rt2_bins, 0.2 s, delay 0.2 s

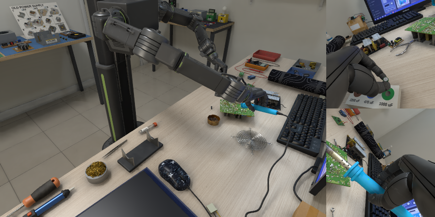R 704 -116 119, 39 26 -88, 30 87 39, 16, tips 13 23 105, 18 51 106, 3 51 105, -10 49 103, -23 47 92. L 495 176 64, 17 -36 -92, -98 0 -19, 0, tips 13 -30 105, 13 -48 106, 6 -37 57, -8 -35 50, -18 -34 46. Base. Camera 689 -849 553, -39 72 -57, 88 48 -1

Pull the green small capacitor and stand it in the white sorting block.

0 128 128 128 128 128 128 253 128 128 128 128 128 128 128 128 128 128 128 128 128 128 128 128 129 121 111 136 139 255 128 128 128 128 128 128 128 128 128 128 128 128 128 128 128 128 128 128
